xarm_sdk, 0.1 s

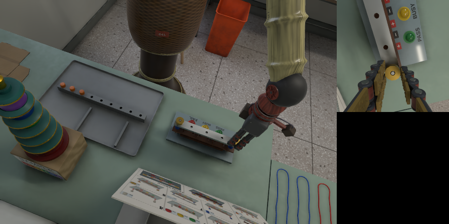R 689 292 108, -1 0 -100, -88 47 1, 26. Base. Camera 1016 -1 743, -53 8 -84, -6 99 13
arm.set_servo_cartesian([688.8, 292.3, 107.9, 179.7, -0.1, -118.0])
arm.set_gripper_position(168)
base.move(0.0, 0.0, 0.0)

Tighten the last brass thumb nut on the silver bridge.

arm.set_servo_cartesian([688.2, 292.0, 107.8, 179.8, -0.2, -118.0])
arm.set_gripper_position(90)
